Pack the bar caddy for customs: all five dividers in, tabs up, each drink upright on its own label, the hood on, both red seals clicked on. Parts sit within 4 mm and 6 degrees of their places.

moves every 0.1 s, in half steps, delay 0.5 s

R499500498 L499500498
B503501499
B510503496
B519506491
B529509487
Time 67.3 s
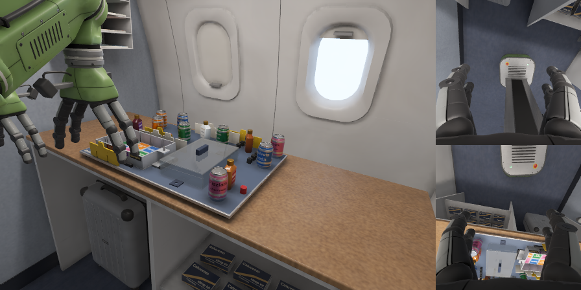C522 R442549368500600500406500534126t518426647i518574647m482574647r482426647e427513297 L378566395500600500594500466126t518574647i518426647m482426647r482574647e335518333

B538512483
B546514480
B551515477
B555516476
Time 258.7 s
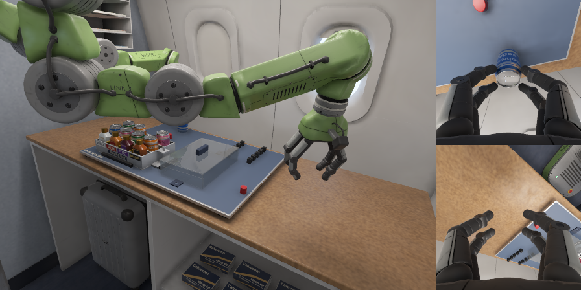C522 R555565383499598517400500496050t518467647i518533646m482533646r482467647e480521365 L462581544520597517436500577040t518528646i518472646m482473647r482527647e402514473

hold
hold
hold
L496494498
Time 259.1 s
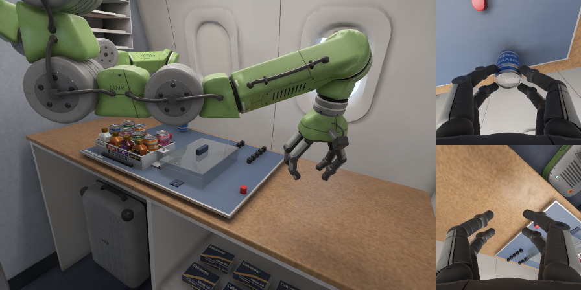C522 R555565383499598517400500496050t518467647i518533646m482533646r482467647e480521365 L463581544520597517436500577036t518526646i518474646m482475646r482525646e402513473

L496474495502502499500
L495450494502504499500
L489426481500510500500
L482416463501520502500
L474424438501536502500
L466444416498548501500
L462470406497556503500
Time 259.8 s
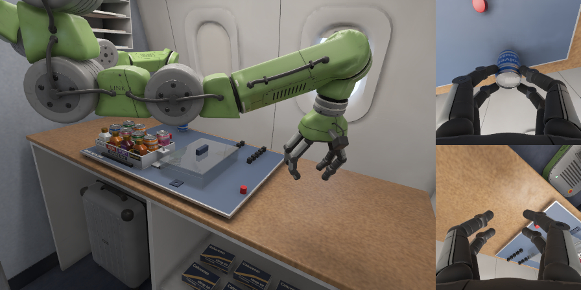C522 R555565383499599517400500496050t518467647i518533646m482533646r482467647e480521365 L462580544520596517436500577034t519525646i518475646m482476646r482524646e401514473

L460488403498560504500
L460498400498560504500
Re501502502 L459500399497560503500e462510446
L459500399497562503500
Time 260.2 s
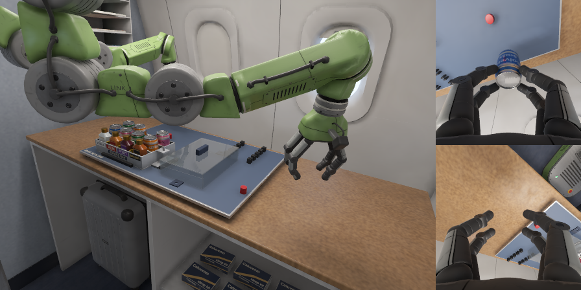C522 R555565383499598517400500496050t518467647i518533646m482533646r482467647e480521365 L460564536522596515449499586034t519525646i518475646m482476646r482524646e397516467

L460500400500560503500
L464502405500556503500
L467500415498550504500
L473500431498542504500
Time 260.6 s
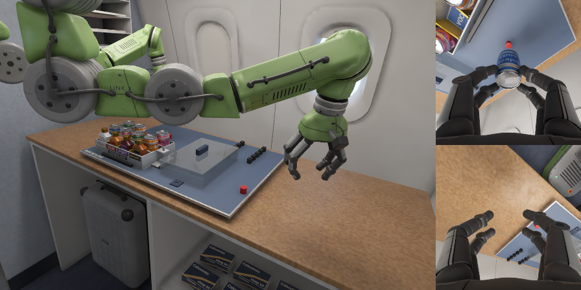C522 R555565383499598517400500496050t518467647i518533646m482533646r482467647e480521365 L452560515525597505489498599034t519525646i518475646m482476646r482524646e389522456

L479502447498534501500
L488508471498520501500e491506487
L494512490e499512498
L497510500
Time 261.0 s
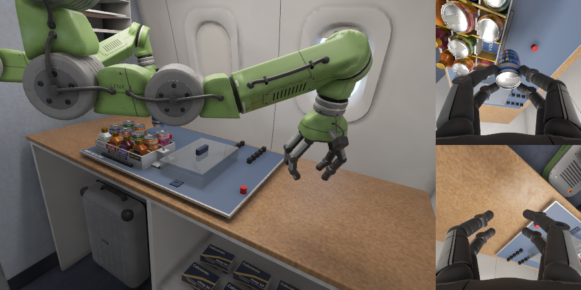C522 R555565383499598517400500496050t518467647i518533646m482533646r482467647e481521365 L443560494523597494532498595034t519525646i518475646m482476646r482524646e380524443

L497504500
hold
L496500498
hold
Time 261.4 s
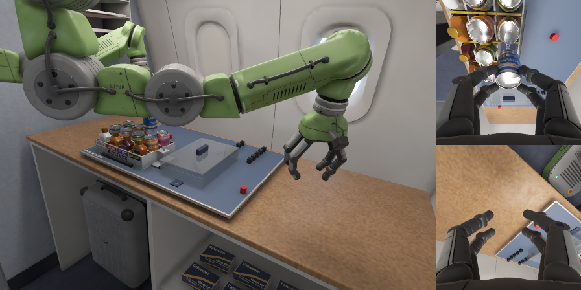C522 R555565383499598517400500496050t518467647i518533646m482533646r482467647e481521365 L439561483520597489553499584034t519525646i518475646m482476646r482524646e376524437

hold
hold
hold
hold
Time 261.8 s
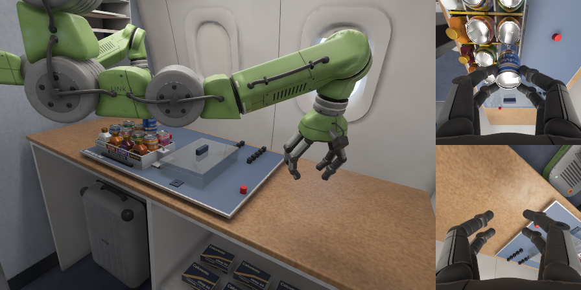C522 R555565384499599517400500496050t518467647i518533646m482533646r482467647e481522365 L439562482519597488554499584034t519525646i518475646m482476646r482524646e376525437

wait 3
L497498503497500497500
L500500506493500495500
L500504503
L498508501
L496516498
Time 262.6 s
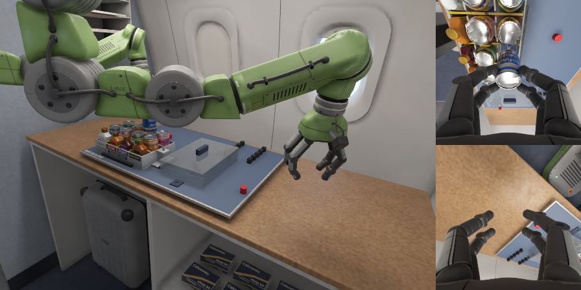C522 R555565383499598517400500496050t518467647i518533646m482533646r482467647e481522365 L439562482519597489554499584034t519525646i518475646m482476646r482524646e376525437

L495520497
L496522498i501523491m501523492r501477491
L497526500
L497532500
